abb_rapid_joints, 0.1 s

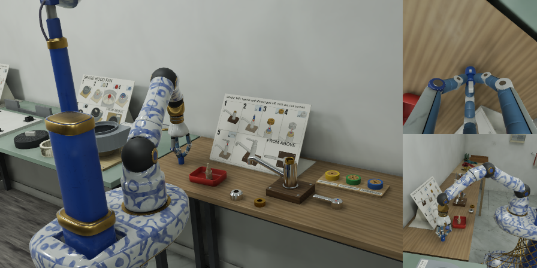R joints -25 56 14 69 -15 56 38, 551 321 829, 1 0 -100, 100 6 1, 12, tips 0 -13 146, 14 8 146, -11 6 147. Torso joints 515. Camera -853 -1123 1659, 68 64 -35, 66 -75 -9
MoveAbsJ [-25.3,56.4,14.3,69.2,-14.5,55.6,38.3], vmax, fine, tool0;
g_MoveTo 12.1;
Set_thumb [0.0,-13.3,146.3];
Set_index [14.1,8.3,146.1];
Set_middle [-10.9,6.2,146.5];
Set_torso [514.5];

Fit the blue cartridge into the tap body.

MoveAbsJ [-25.3,56.3,14.3,69.2,-14.5,55.8,38.3], vmax, fine, tool0;
g_MoveTo 0.4;
Set_thumb [0.0,-2.3,140.5];
Set_index [0.1,0.3,138.1];
Set_middle [4.5,-2.7,137.1];
